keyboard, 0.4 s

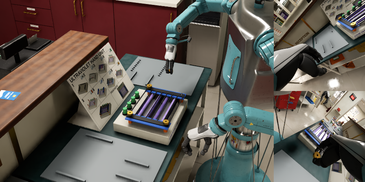R 164 916 1552, 0 100 0, -34 0 -94, 20, tips 15 28 124, 24 62 126, 6 62 125. L 200 867 883, 0 100 0, 99 0 -15, 29, tips 15 -25 124, 23 -69 125, 7 -69 125. Base. Camera 1070, -1 56 83, 100 2 0

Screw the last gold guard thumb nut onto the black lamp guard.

R> d29 f1 s104 q28 x15 thumb 1 2 0 index 0 -1 0 middle 0 -1 0
